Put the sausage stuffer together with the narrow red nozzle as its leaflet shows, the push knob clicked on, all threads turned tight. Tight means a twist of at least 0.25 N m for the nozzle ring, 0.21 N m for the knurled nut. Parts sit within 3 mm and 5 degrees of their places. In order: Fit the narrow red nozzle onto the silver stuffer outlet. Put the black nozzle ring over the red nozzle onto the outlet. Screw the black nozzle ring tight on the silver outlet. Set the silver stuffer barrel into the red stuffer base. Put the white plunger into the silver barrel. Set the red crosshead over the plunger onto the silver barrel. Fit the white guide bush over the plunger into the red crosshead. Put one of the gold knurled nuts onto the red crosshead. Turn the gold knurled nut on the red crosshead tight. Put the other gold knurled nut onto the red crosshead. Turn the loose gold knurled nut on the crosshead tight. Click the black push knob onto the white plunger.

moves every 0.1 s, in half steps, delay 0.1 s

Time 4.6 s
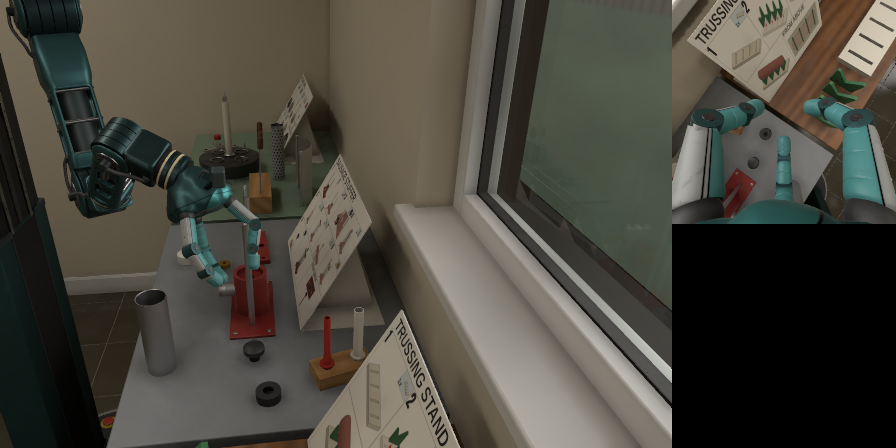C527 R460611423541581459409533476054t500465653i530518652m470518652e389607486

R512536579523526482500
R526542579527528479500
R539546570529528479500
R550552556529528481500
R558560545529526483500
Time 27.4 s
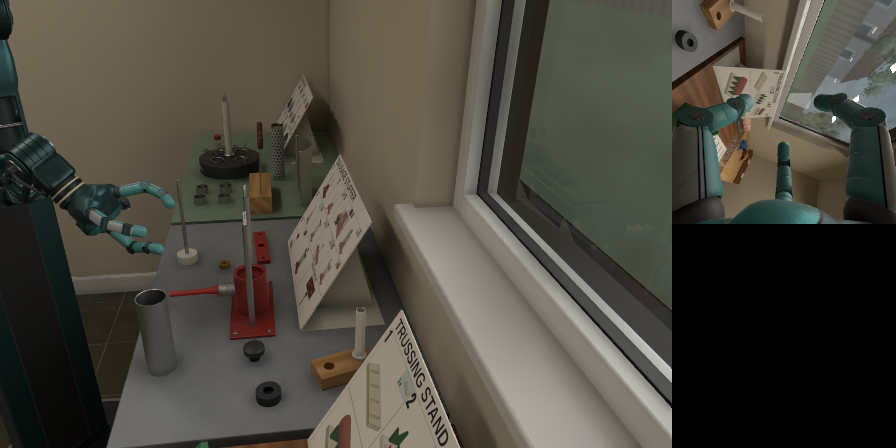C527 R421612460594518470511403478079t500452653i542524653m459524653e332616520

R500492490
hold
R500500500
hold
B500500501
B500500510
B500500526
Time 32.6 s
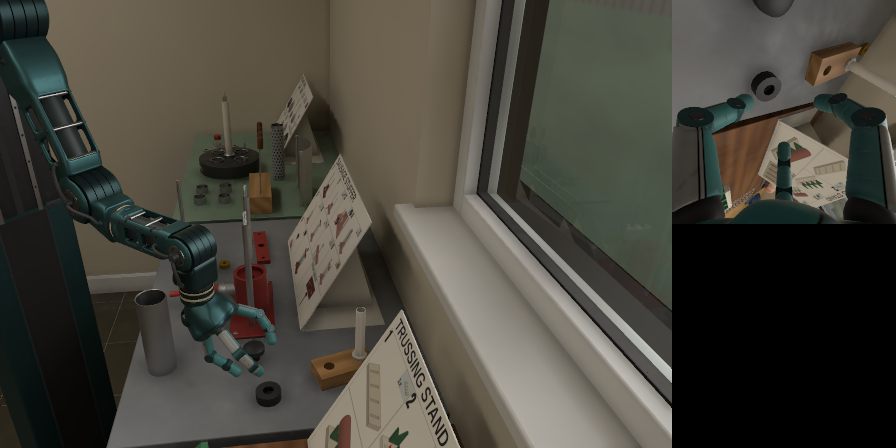C527 R462673446563577490576437487079t500452653i542524653m459524653e385609486

R500500500
hold
Rt500511500
Rt500505503
Rt500508502
Rt500517496
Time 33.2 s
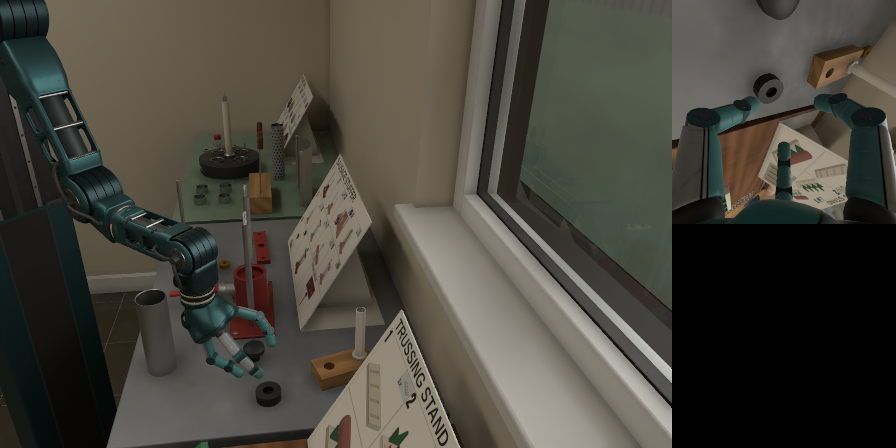C527 R462674446562578490577437488075t500458654i542524653m459524653e385608486

Rt500518496
Rt500518494
Rt500517493
Rt500516492
Rt500515491
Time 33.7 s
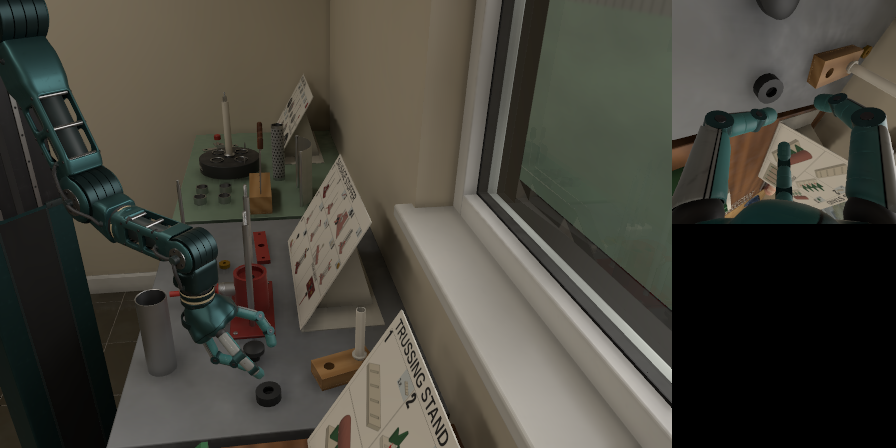C527 R462674446562578490577437488057t500485647i542524653m459524653e385608486

Rt500513492
Rt500511493
Rt500510494
Rt500509495
R500502500t500508495
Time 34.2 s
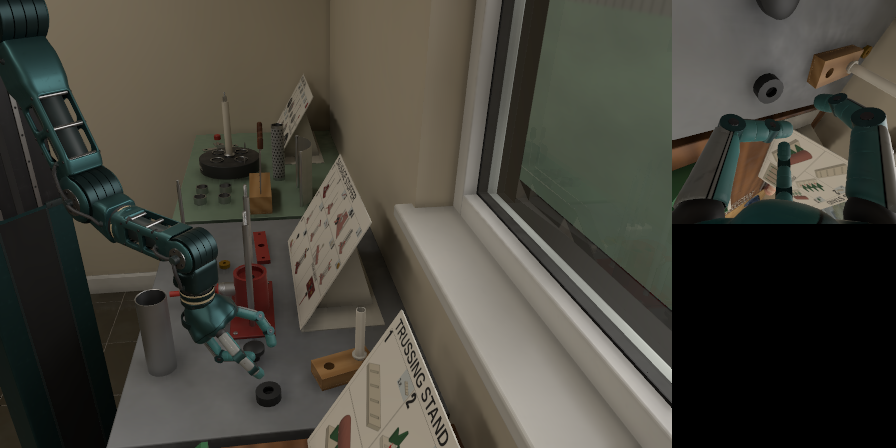C527 R462674446562578490577437488049t500504635i542524653m459524653e385608486

R503510500t500508495
R503522500t500510489
R506540500t500510491
R506554500t500509491
R507564501t500509490
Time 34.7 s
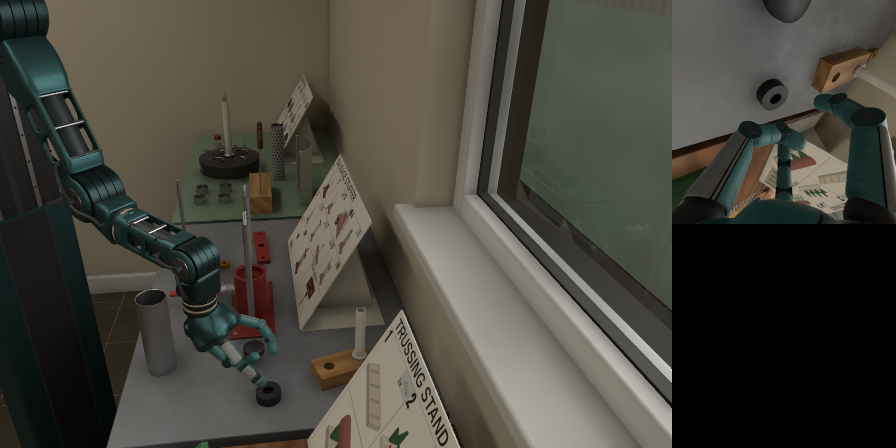C527 R463680446562578490577437488059t500519623i542524653m459524653e387608485

R506564500t500507492
R503554500t500505493
R500540500t500502496
R500524500t500501497
R500512500500500503500t500501497
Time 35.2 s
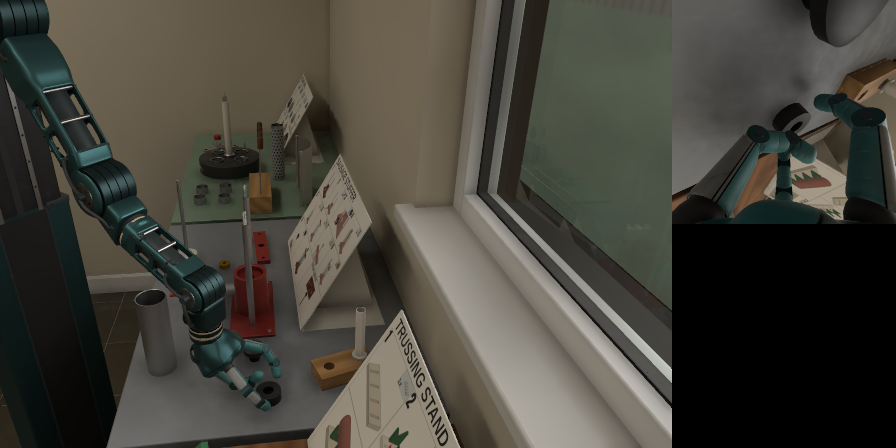C527 R464693446562578490576437488065t500527612i542524653m459524653e394603481

Rt500501497
R500502500t500501497
Rt500500497
Rt500500497
Rt500500497
Rt500501497
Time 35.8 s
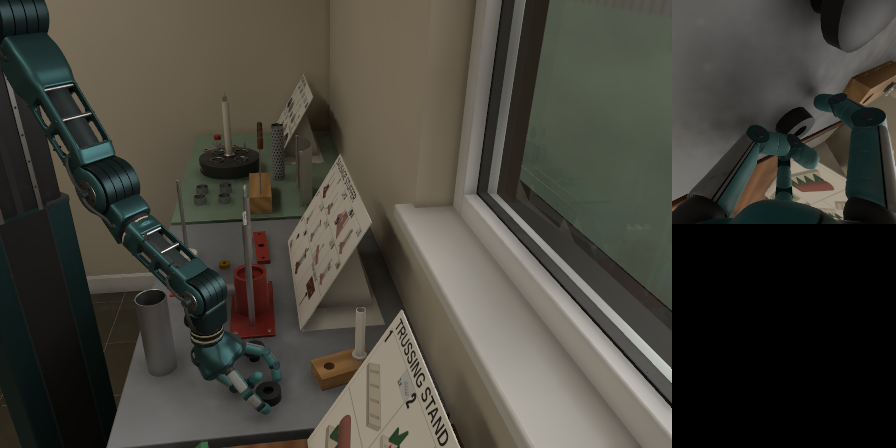C527 R464694446562578490577438488066t500528607i542524653m459524653e396601479

hold
Rt500501500
Rt500500502i492496500m508495500
Rt500500502i493496500m507496500
Ri493496500m507496500
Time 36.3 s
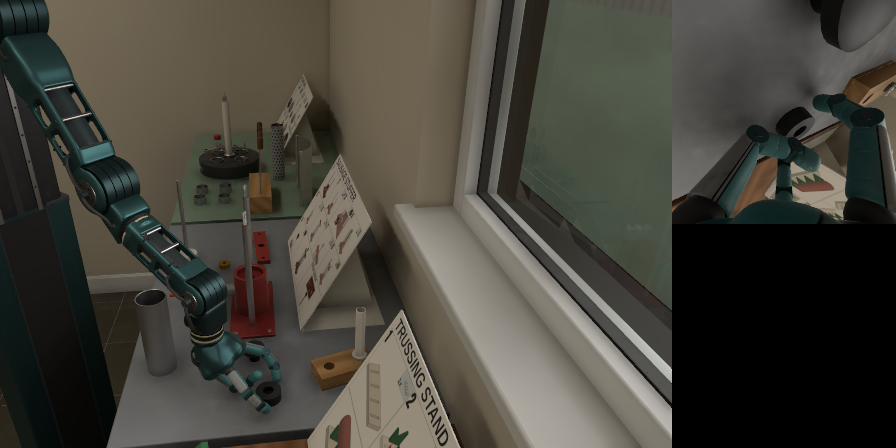C527 R464694446562578490577438488065t500530605i541523653m460523653e396601479

Ri494496500m507496500
Ri494496500m507496500
Ri494496500m507496500
Ri494496500m507496500
Ri493496500m508496499
Ri492496499m509495498
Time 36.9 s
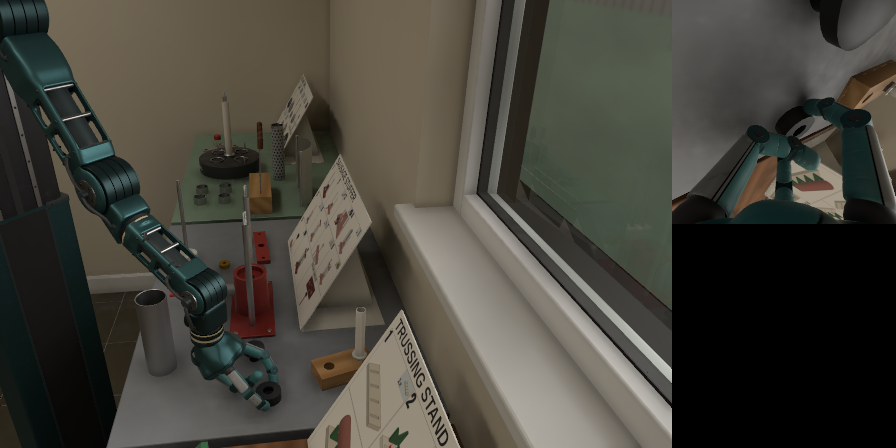C527 R464694446562578490577438488049t500529607i530518654m470517654e396601479

Ri491495497m509495497
Ri491495497m509495497
Ri491495497
Ri491495497m509495497
R499500501
R499496501
R500488500
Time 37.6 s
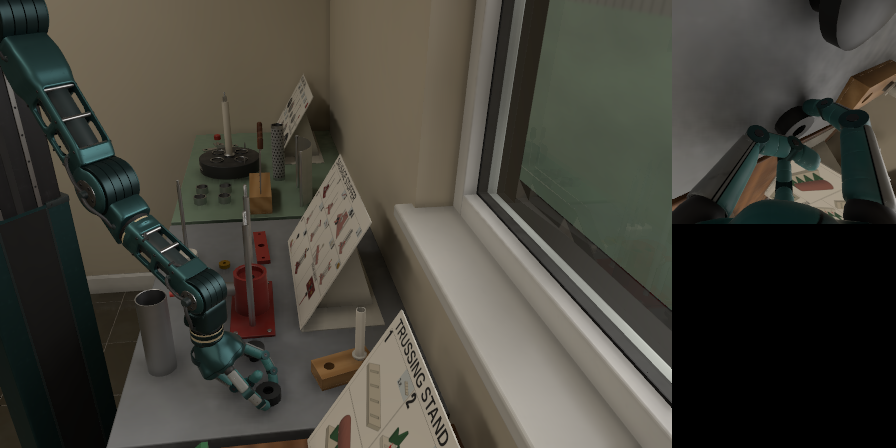C527 R464694446562578490577438488048t500529607i530517653m471517653e396601480

R501474501501506499500
R499462504506512500500
R495454511510522501500
R493448516513532501500
R492450520516540501500
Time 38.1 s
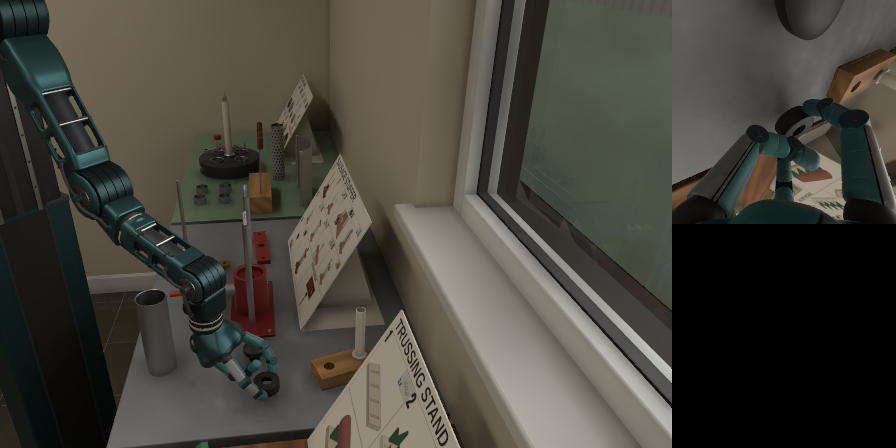C527 R463687447560579488576439479048t500529607i530517653m471517653e391605483

R493448521518546501500
R492446523523548500500
R489446523525546497500
R490446521525546494500
R490446521527546493500
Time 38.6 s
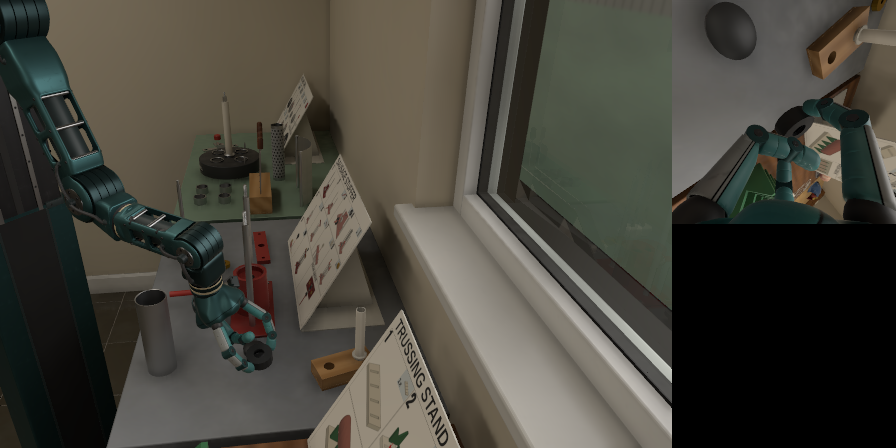C527 R461675452554582479563445445048t500529607i530517653m471517653e385609488

R490446521528544491500
R489446523530544490500
R490444521530544490500
R489446523528542491500
R489446520527542490500
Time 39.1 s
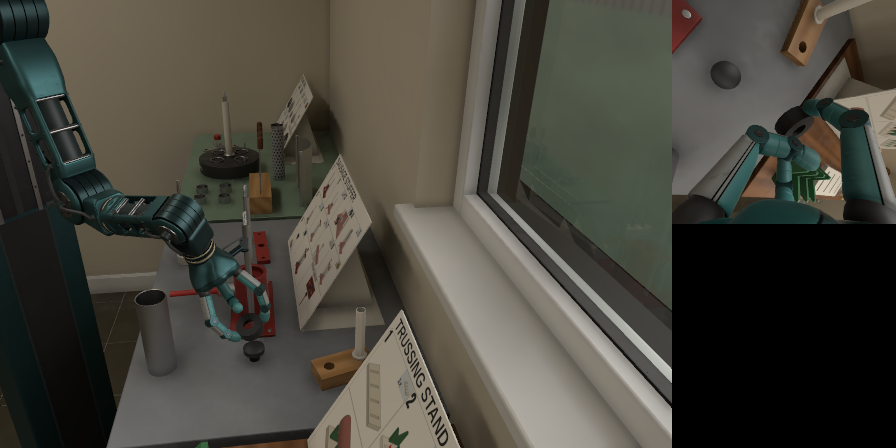C527 R458659458551584478526461411048t500529607i530517653m471517653e379612491

R488446521527544490500
R490444521530544490500
R490444521530544490500
R489446523528544491500
R489446523528544491500
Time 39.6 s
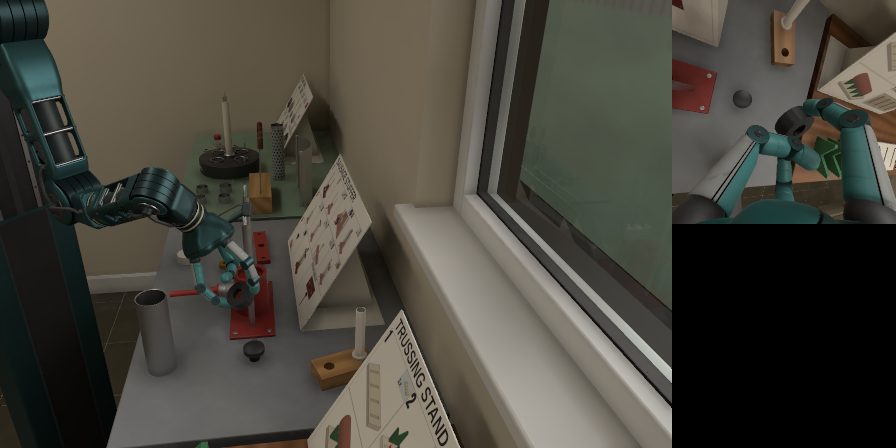C527 R455645463550584480487485402048t500529607i530517653m471517653e373614494

R490450521525540491500
R492456517523534494500
R493470513517524497500
R497480509511516497500
R500492503504508499500
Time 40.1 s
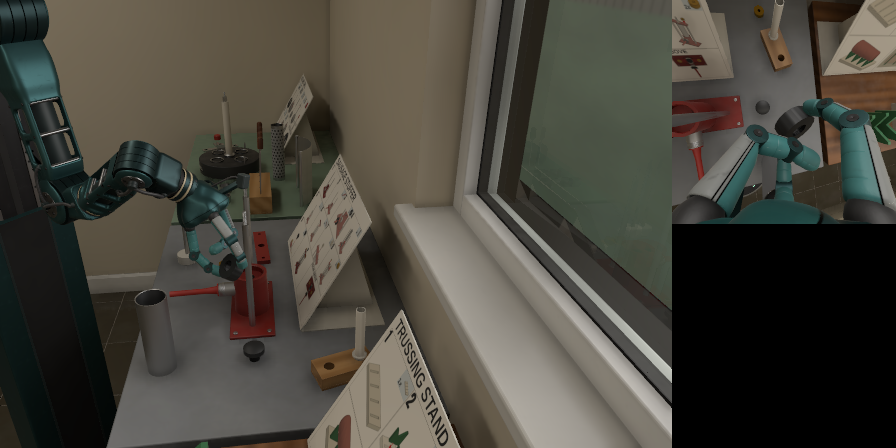C527 R453633468548586482455506411048t500529607i530517653m471517653e369615497

R500496500
hold
hold
B500500499
B500500490
B500500474
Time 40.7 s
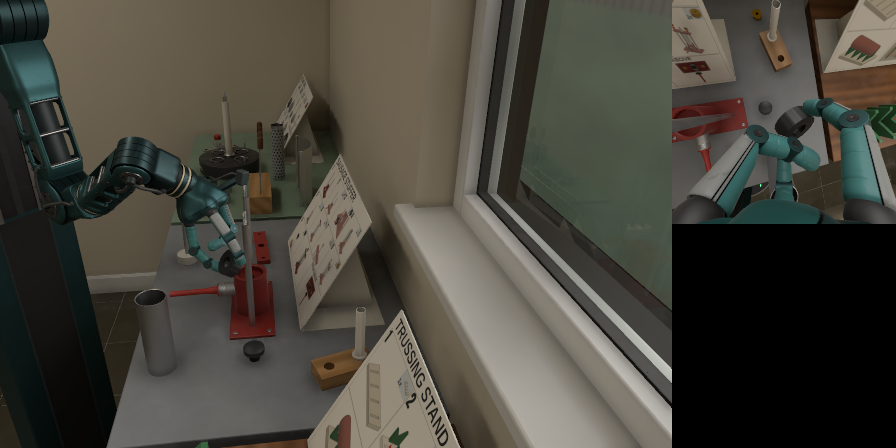C527 R452632469548586482452508413048t500529607i530517653m471517653e369615497

B500500455
R498500496 B500500441
B500500434
B500500433
B499500438
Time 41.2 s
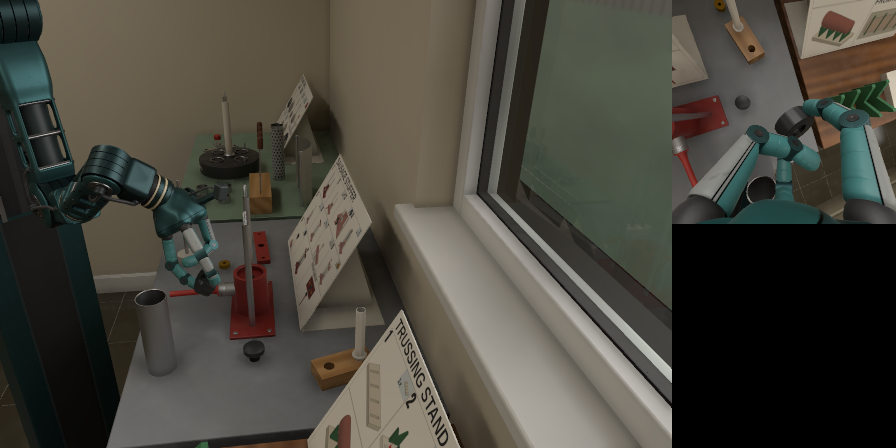C527 R445632454545586475441508420048t500529607i530517653m471517653e365615492

B499500449
R501500503 B499500466
B499500485
R503500504 B497500503
B492500517
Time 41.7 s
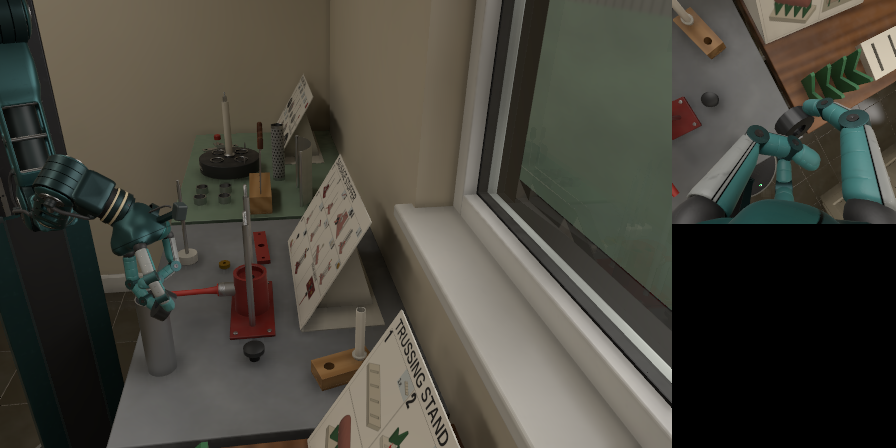C527 R432632436540586468428508431048t500529607i530517653m471517653e361615489

B486499529
B480499539
B475499546
R497498505 B471499554
B467498562
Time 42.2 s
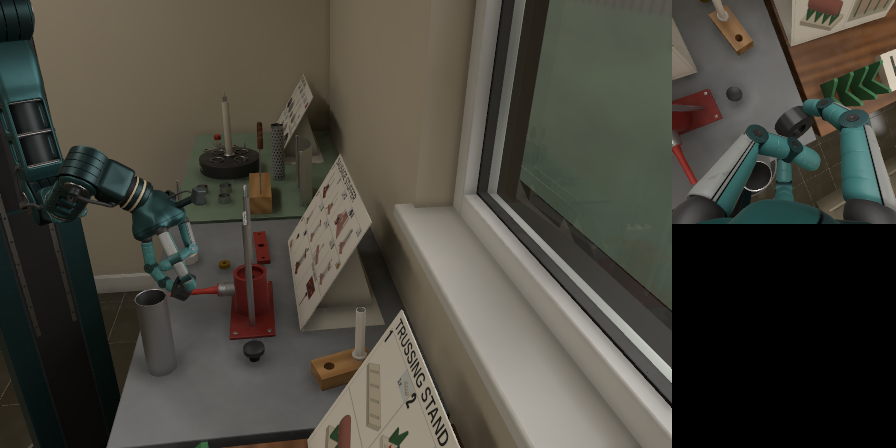C527 R436632454544586473436508423048t500529607i530517653m471517653e359615498

B464498570
R502498501 B462498575
B461498578
R499498501 B461497581
B461497581
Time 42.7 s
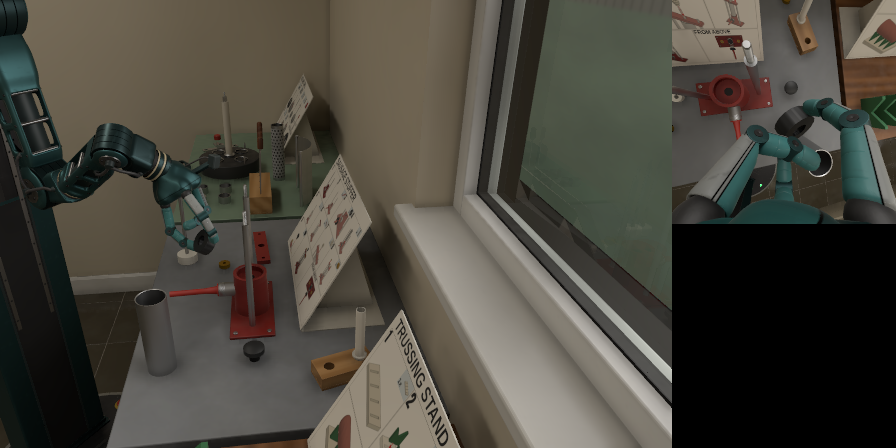C527 R436632494549586485458508409048t500529607i530517653m471517653e350615516

B463497578
B465498571
B468498565
B471498558
R501500497 B476499550
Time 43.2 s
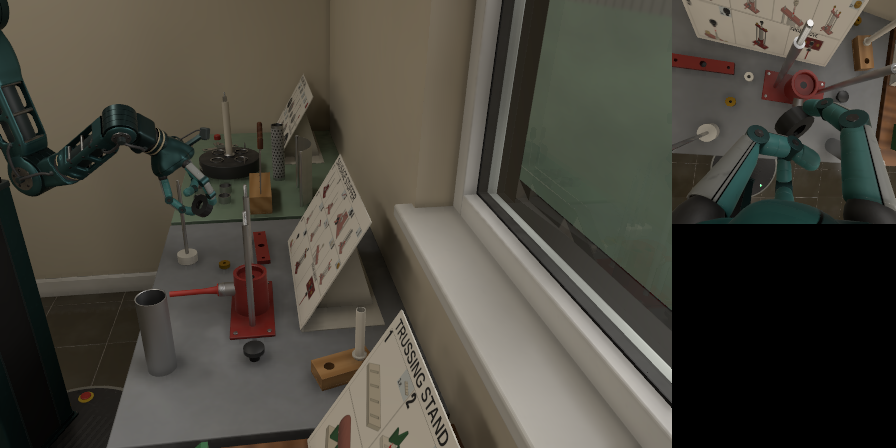C527 R425632531552586498482508402048t500529607i530517653m471517653e335615532

B481499539
B486499528
R503502497 B492500517
R504502494
hold
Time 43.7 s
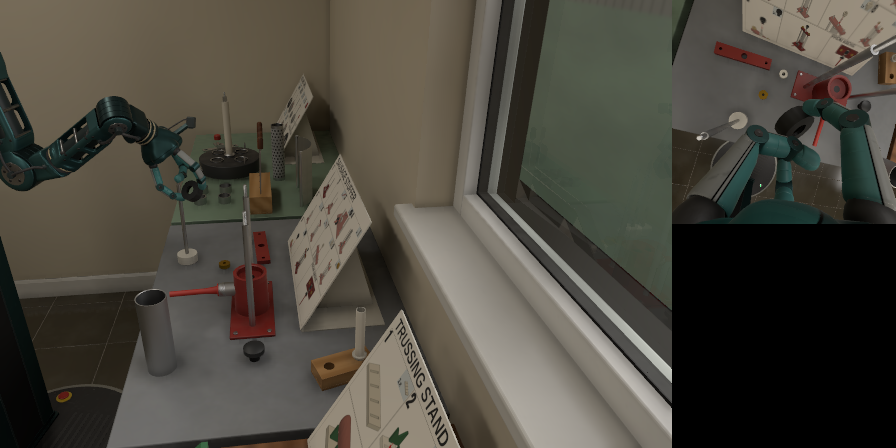C527 R415631552551586505497508400048t500529607i530517653m471517653e327615538

hold
R501500502
hold
hold
hold
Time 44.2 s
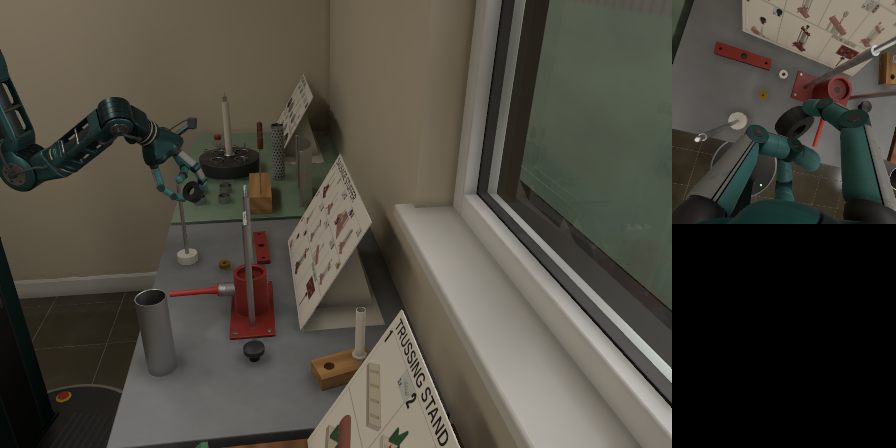C527 R415632551551586506498508400048t500529607i530517653m471517653e327615538

hold
hold
R492504496
R482510489500498500500
R465518478499496498500
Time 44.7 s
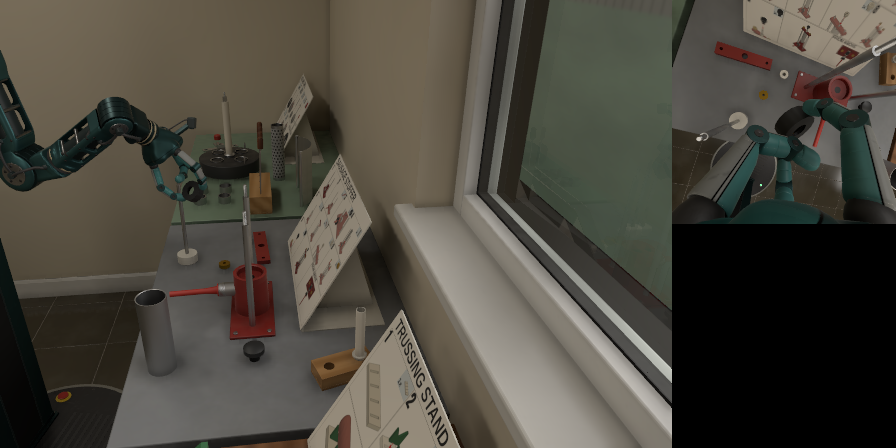C527 R414632552551586506498508400048t500529607i530517653m471517653e327615538

R453522467499496498500
R443526456499496496500
R439526445500496494500
R441528438504500492500
R450528434508508491500
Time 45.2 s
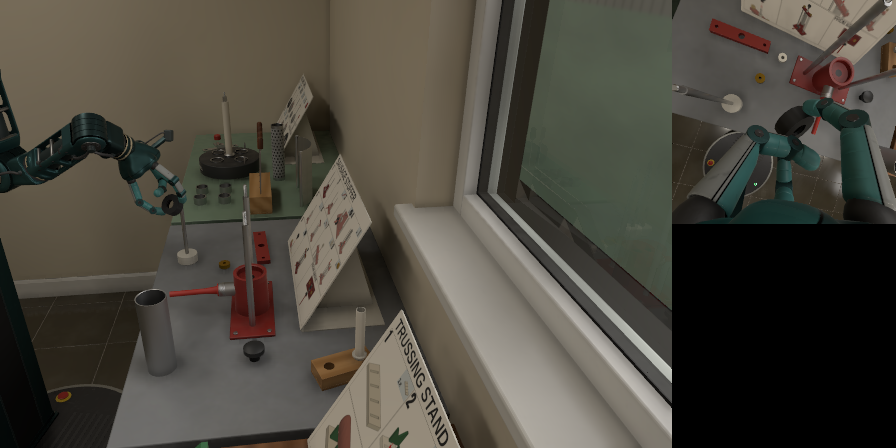C527 R402638542554584508502508400048t500529607i530517653m471517653e314616540

R466532437511518488500
R479536444516526486500
R490542453520532483500
R497546461520534478500
R502548468519532475500
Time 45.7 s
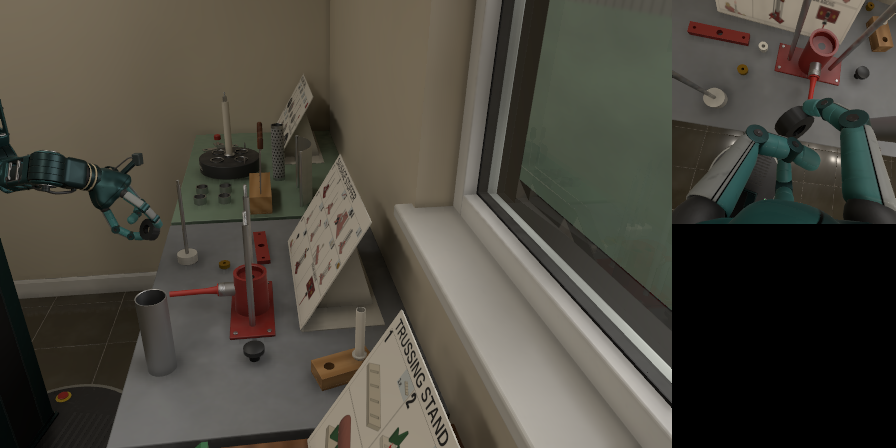C527 R395646527565576508487521403048t500529607i530517653m471517653e304616546

R504550473518530471500
R507554477514532468500
R509558478509534465500
R510562480504536467500
R511562482499536471500
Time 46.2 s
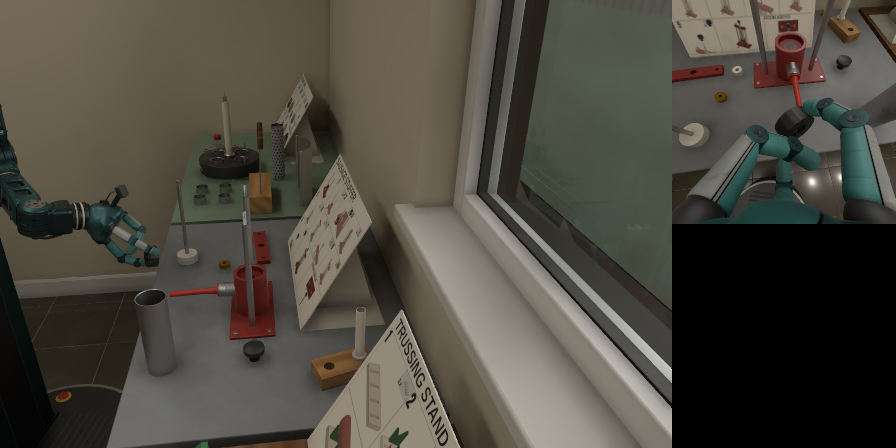C527 R397659520583555497470541414048t500529607i530517653m471517653e301615553

R511562484492536477500
R513560483487536481500
R510554486487532487500
R509544489489526493500
R506530494491518497500
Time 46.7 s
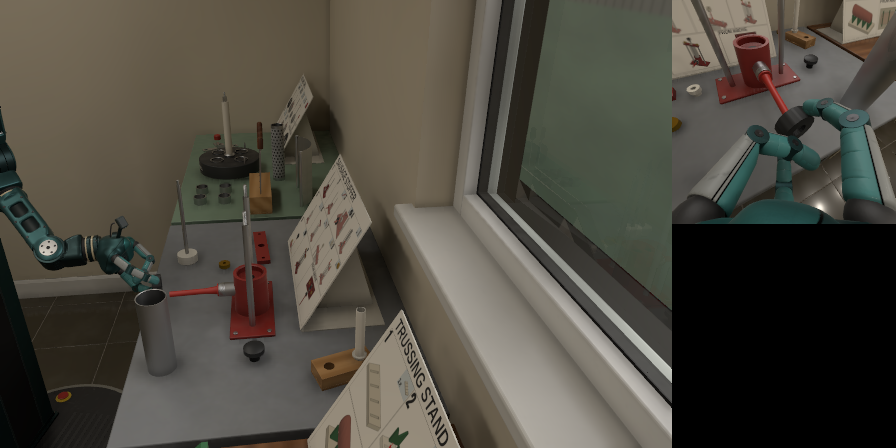C527 R399673515588538470454544423048t500529607i530517653m471517653e302615547

R505520496493512498500
hold
hold
hold
hold
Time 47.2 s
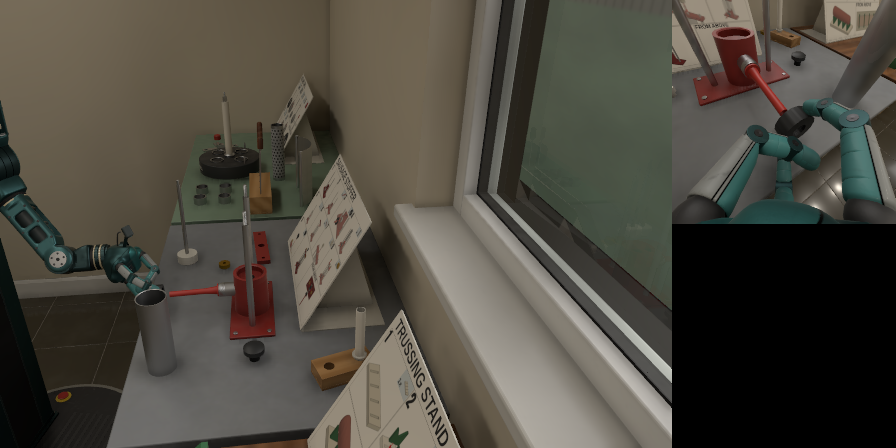C527 R401679513584533458446541426048t500529607i530517653m471517653e305616544

R500500500
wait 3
R504500501
R511502501
R522502503500502500500
R533500504
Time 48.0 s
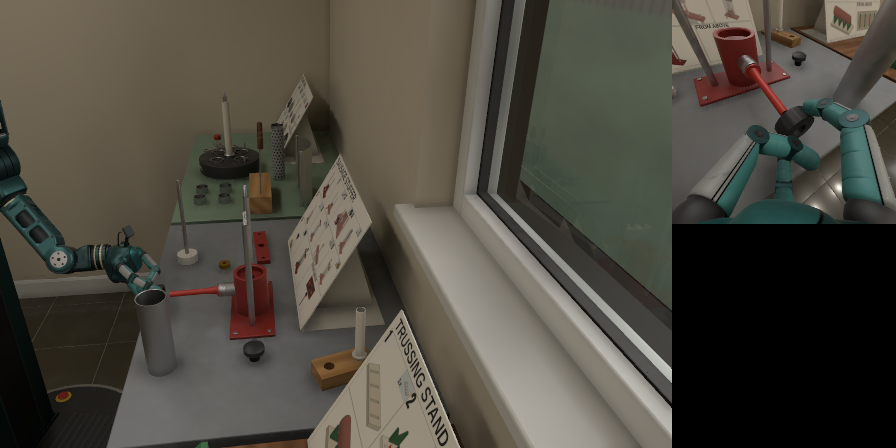C527 R401679513584533458447541426048t500529607i530517653m471517653e306616543

R546500506
R557498506498500501500
R568498509
R573496509500500500500
R566496509
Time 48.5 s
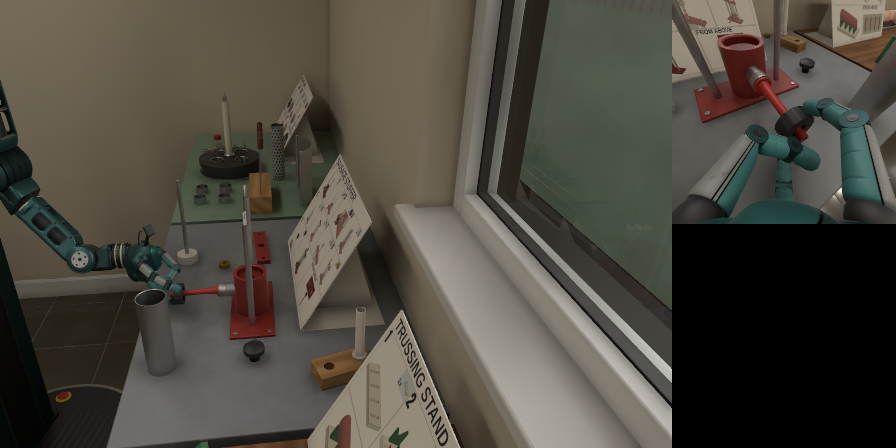C527 R414679515584533456446541427048t500529607i530517653m471517653e316616539

R553496507
R535498505
R520498504
hold
R502498499
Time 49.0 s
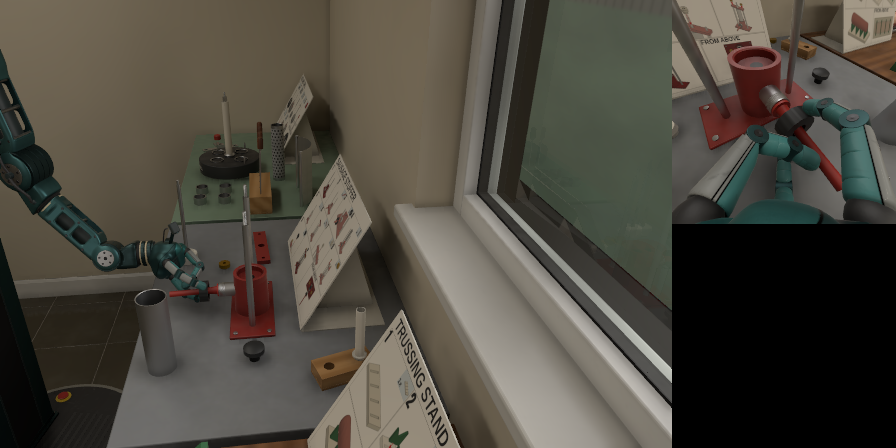C527 R426678516584533456446541427048t500529607i530517653m471517653e328615537

hold
R500500500
hold
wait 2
R504500501
R509500501
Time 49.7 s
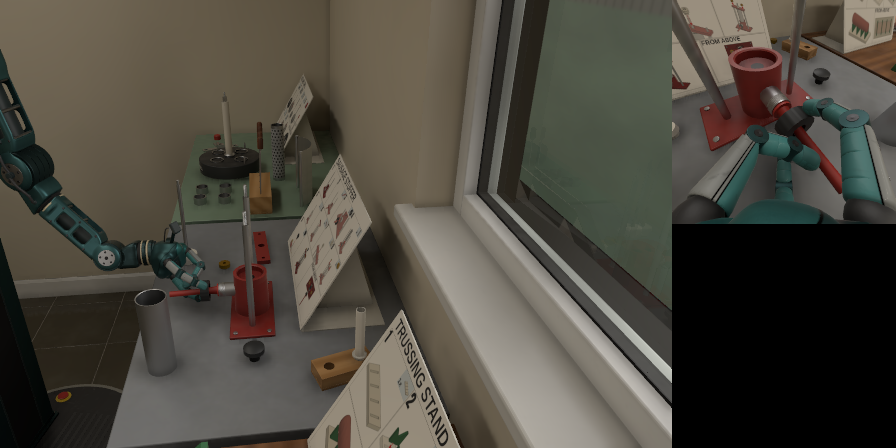C527 R426678516584533457446541427048t500529607i530517653m471517653e328615537

R513500502
R516500503
R520498504
R520500504
R520500502
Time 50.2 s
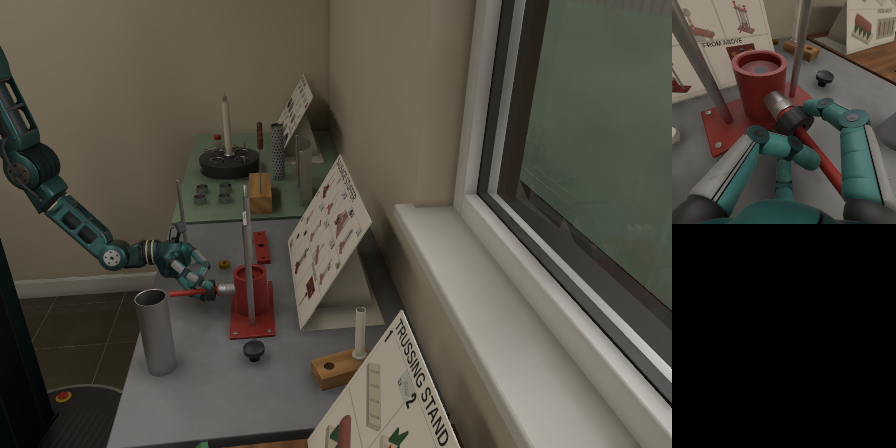C527 R430678517584533457446541427048t500529607i530517653m471517653e332614537

R515500501
R513500500
R507500502
R504500501
R504500501
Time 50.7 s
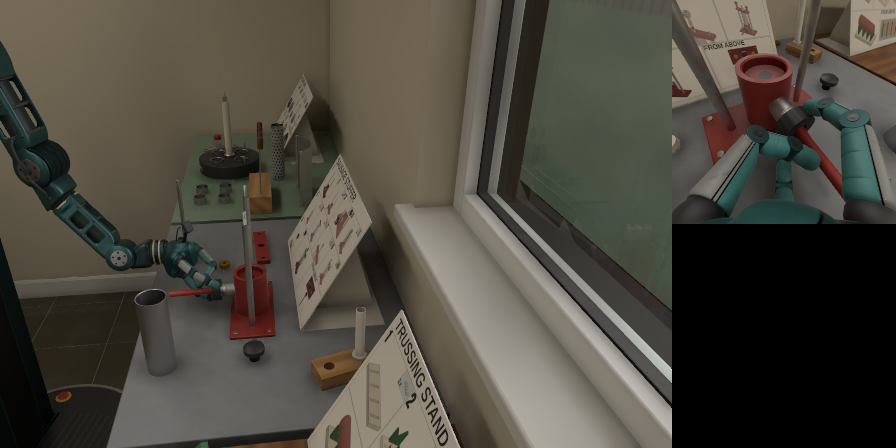C527 R433678517584533456446541427048t500529607i530517653m471517653e338612536

hold
hold
R504498499515500501500
R505496496531500504500
R506494494549500507500
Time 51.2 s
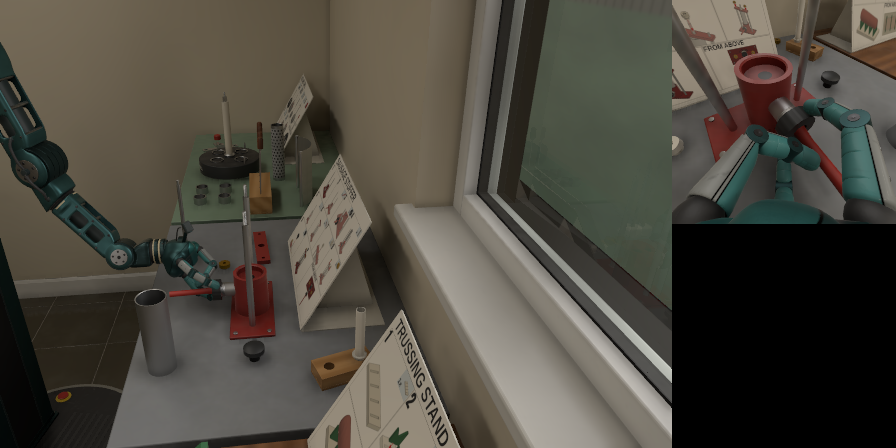C527 R433678517583537458445545430048t500529607i530518653m471517653e337612536

R506492492562500509500
R505492490568500509500
R506492487570500508500
R506494487570500508500
R506496487570500508500
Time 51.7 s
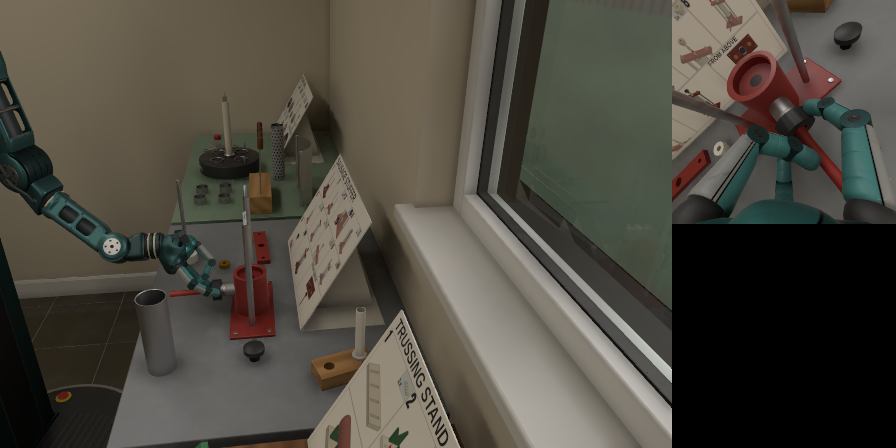C527 R434676516580557482441569458048t500529607i530518653m471516653e328614535

R506498487570500508500
R506500487570500508500
R506500487568500509500
R506502487566500509500
R505504490558500508500
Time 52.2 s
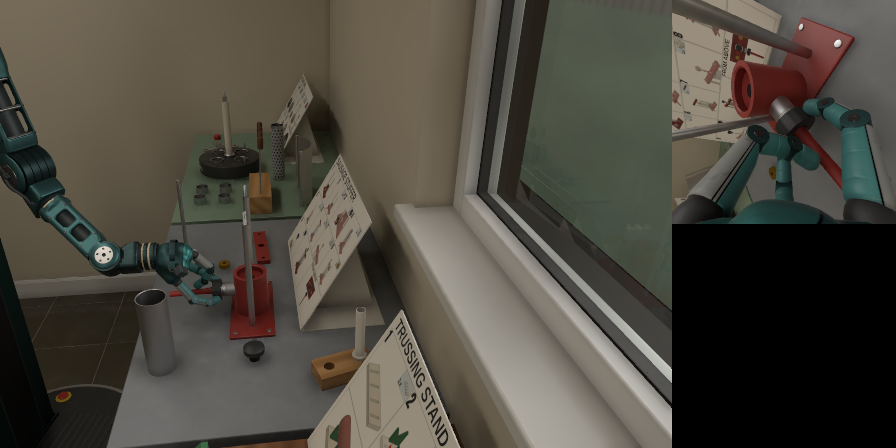C527 R434676513575562523435575508048t500529607i530517653m471517653e334612528

R504504492544500506500
R503502497524500502500
R504500499509500501500
R503500501
hold
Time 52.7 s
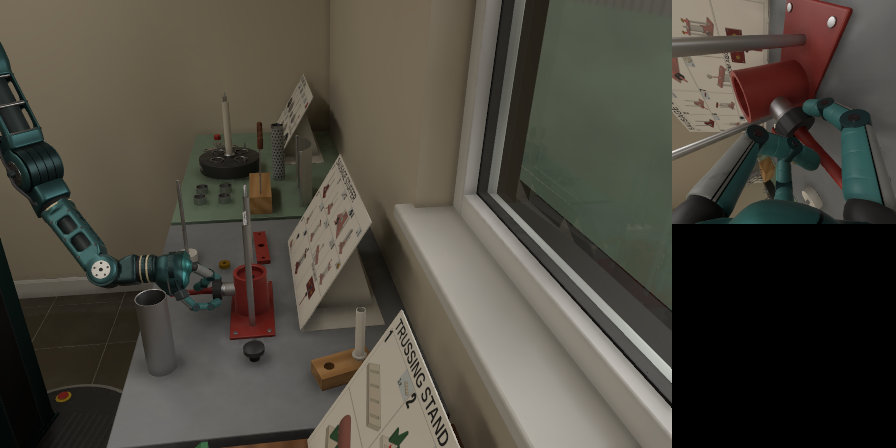C527 R434676512573557539432568527048t500529607i530517653m471517653e343608520

Ri507504500m493504500
hold
Ri507504500m493504500
Ri507504500m493504500
Rm494503500
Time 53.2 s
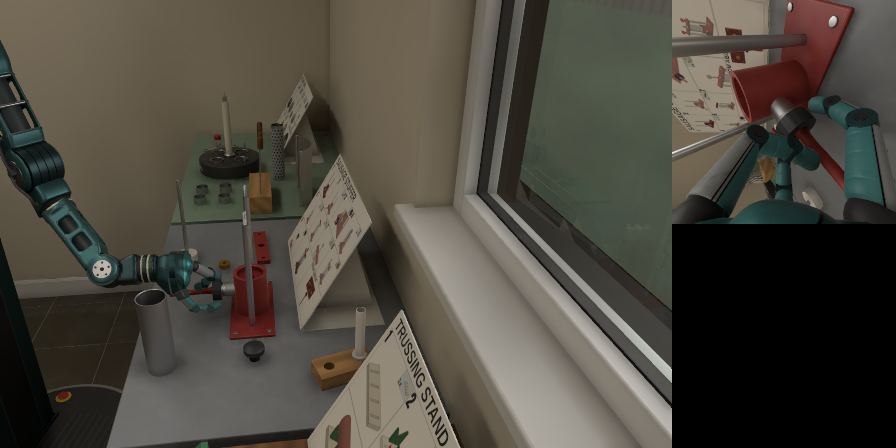C527 R435676512573557539432568527058t500529607i536521653m464521653e343608520

Rm496502500
hold
hold
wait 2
R499498503484500497500
R497496505466500493500
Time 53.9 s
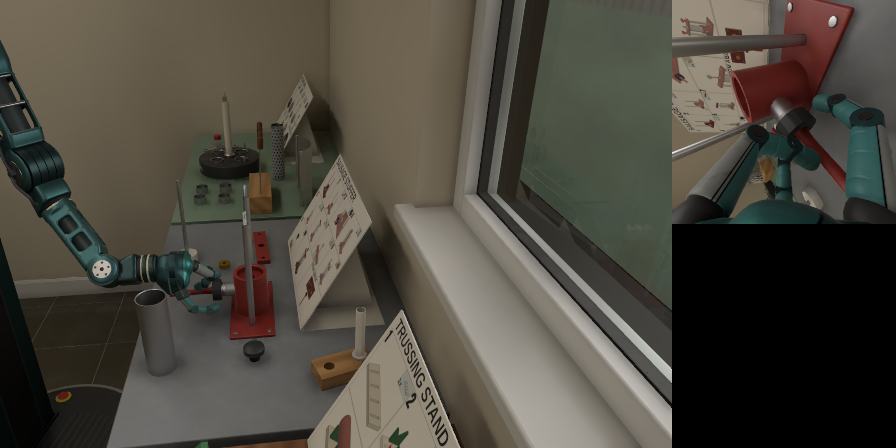C527 R434676512573556539432568527065t500529607i540523653m460523653e343608520

R496496512444500491500
R497496516427500489500
R496498518418500489500
R498500518418500488500
R499502517418500488500
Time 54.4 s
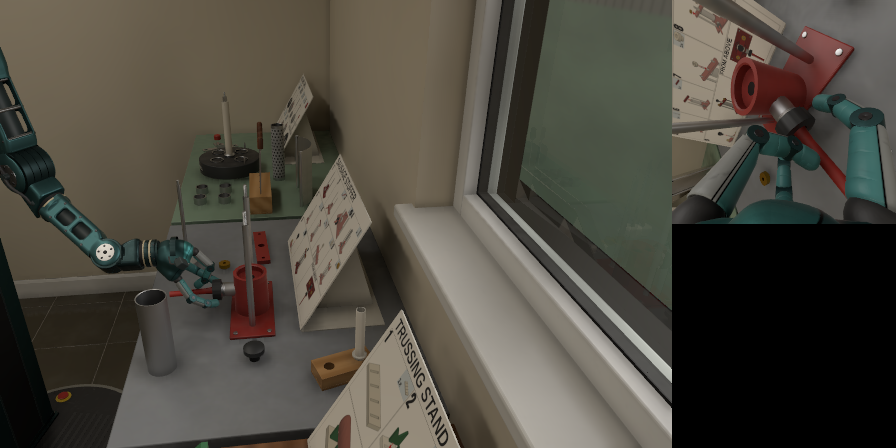C527 R434676514577563508438577489065t500529607i540523653m460523653e331614531

R499506515418500488500
R498510513416500488500
R498510513418500489500
R499508509432500491500
R500508506451500493500
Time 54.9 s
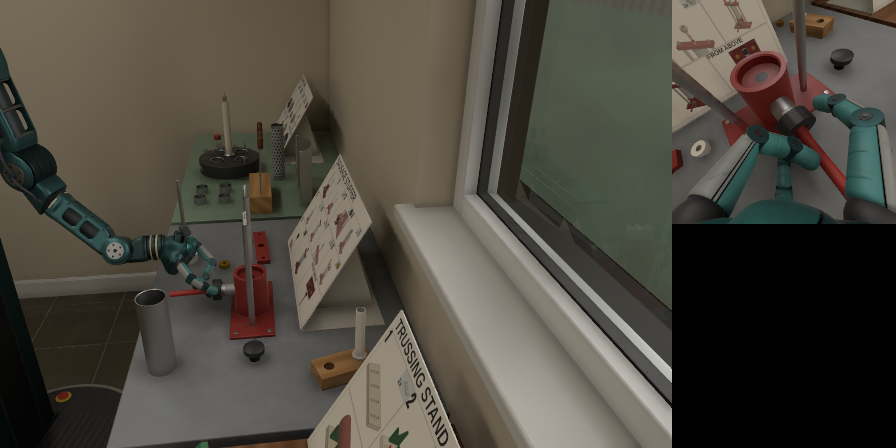C527 R434677517583545467445556438065t500529607i540523653m460523653e331614536

R501504502473500496500
hold
hold
hold
Ri492495500m508495500
